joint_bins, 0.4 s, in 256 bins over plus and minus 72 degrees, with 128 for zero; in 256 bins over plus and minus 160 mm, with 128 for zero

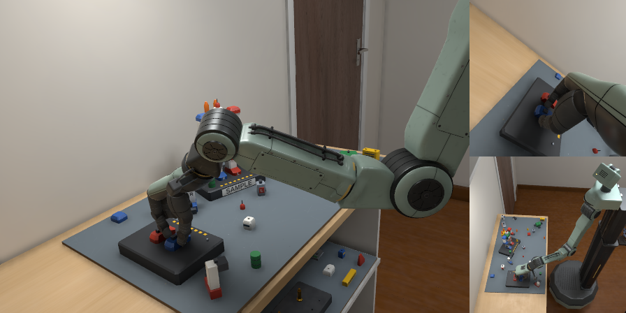R joints -39 14 102 -24 -84 36, 569 304 62, 5 0 -100, 100 -2 5, 11, tips 20 36 148, 21 77 150, 8 54 76, -13 51 67. Torso joints 664. Base. Camera 34 723 476, 60 -71 -36, -78 -62 -8

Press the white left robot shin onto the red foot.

128 129 132 128 124 126 35 128 124 128 128 131 128 128 127 134 128 128 132 128 128 128 128
